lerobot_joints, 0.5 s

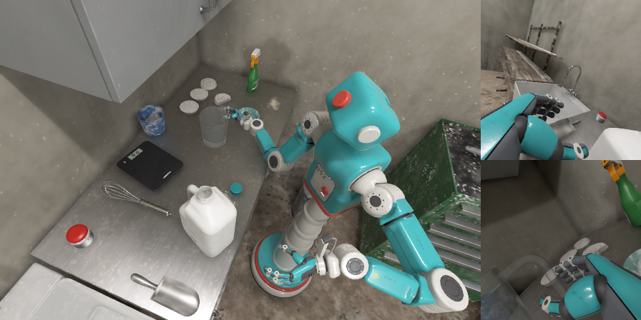R joints 22 3 89 93 64 -33 9, 214 -514 986, 93 -36 0, -36 -93 0, 31, tips 10 10 82, 14 51 83, 2 52 83, -8 52 81, -18 53 72. L joints 31 83 -21 134 38 -34 133, 369 165 1172, 52 -82 -26, -85 -53 0, 50, tips 10 -1 82, 14 -61 83, 2 -61 83, -8 -61 80, -18 -61 71. Torso joints 432. Camera 547 274 1748, -30 -54 -79, -91 41 7
{"right_j1.pos": 21.9, "right_j2.pos": 2.5, "right_j3.pos": 89.2, "right_j4.pos": 92.6, "right_j5.pos": 63.7, "right_j6.pos": -32.9, "right_j7.pos": 9.1, "right_grip.pos": 49, "right_thumb_x.pos": 10.0, "right_thumb_y.pos": 10.2, "right_thumb_z.pos": 82.0, "right_index_x.pos": 14.0, "right_index_y.pos": 51.0, "right_index_z.pos": 82.9, "right_middle_x.pos": 2.4, "right_middle_y.pos": 51.5, "right_middle_z.pos": 82.9, "right_ring_x.pos": -8.0, "right_ring_y.pos": 51.6, "right_ring_z.pos": 80.6, "right_little_x.pos": -18.1, "right_little_y.pos": 52.8, "right_little_z.pos": 72.2, "left_j1.pos": 30.7, "left_j2.pos": 83.4, "left_j3.pos": -20.8, "left_j4.pos": 133.6, "left_j5.pos": 38.5, "left_j6.pos": -33.8, "left_j7.pos": 133.4, "left_grip.pos": 79, "left_thumb_x.pos": 9.6, "left_thumb_y.pos": -1.0, "left_thumb_z.pos": 82.0, "left_index_x.pos": 13.9, "left_index_y.pos": -60.8, "left_index_z.pos": 82.6, "left_middle_x.pos": 2.4, "left_middle_y.pos": -61.3, "left_middle_z.pos": 83.1, "left_ring_x.pos": -8.2, "left_ring_y.pos": -61.4, "left_ring_z.pos": 79.9, "left_little_x.pos": -17.6, "left_little_y.pos": -61.3, "left_little_z.pos": 71.1, "t1.pos": 432.1}

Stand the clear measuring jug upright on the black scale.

{"right_j1.pos": 23.5, "right_j2.pos": 5.2, "right_j3.pos": 86.6, "right_j4.pos": 84.8, "right_j5.pos": 68.0, "right_j6.pos": -28.6, "right_j7.pos": 2.5, "right_grip.pos": 48, "right_thumb_x.pos": 10.1, "right_thumb_y.pos": 10.6, "right_thumb_z.pos": 82.7, "right_index_x.pos": 14.0, "right_index_y.pos": 51.1, "right_index_z.pos": 82.9, "right_middle_x.pos": 2.5, "right_middle_y.pos": 51.4, "right_middle_z.pos": 83.1, "right_ring_x.pos": -8.0, "right_ring_y.pos": 51.8, "right_ring_z.pos": 80.6, "right_little_x.pos": -18.1, "right_little_y.pos": 52.6, "right_little_z.pos": 72.2, "left_j1.pos": 30.6, "left_j2.pos": 83.5, "left_j3.pos": -20.7, "left_j4.pos": 133.7, "left_j5.pos": 38.5, "left_j6.pos": -33.8, "left_j7.pos": 133.5, "left_grip.pos": 79, "left_thumb_x.pos": 9.7, "left_thumb_y.pos": -1.0, "left_thumb_z.pos": 82.0, "left_index_x.pos": 13.9, "left_index_y.pos": -60.9, "left_index_z.pos": 82.5, "left_middle_x.pos": 2.5, "left_middle_y.pos": -61.2, "left_middle_z.pos": 83.1, "left_ring_x.pos": -8.1, "left_ring_y.pos": -61.5, "left_ring_z.pos": 79.9, "left_little_x.pos": -17.8, "left_little_y.pos": -62.3, "left_little_z.pos": 70.6, "t1.pos": 432.1}
